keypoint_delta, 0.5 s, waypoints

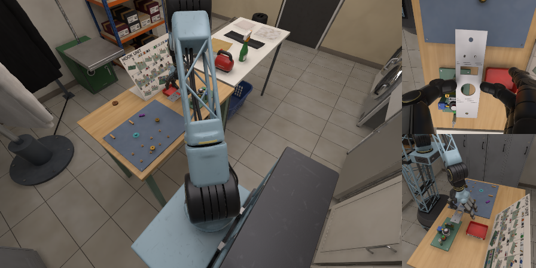R -123 744 883, 0 100 -1, -79 0 61, 46, tips 0 -37 159, 30 94 176, 0 33 161, -30 95 176. Base. Camera 863, 0 81 59, 100 0 0

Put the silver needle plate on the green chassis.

R608512566488500509511500491t500508496i500500500m500487495r500500500 B500500500
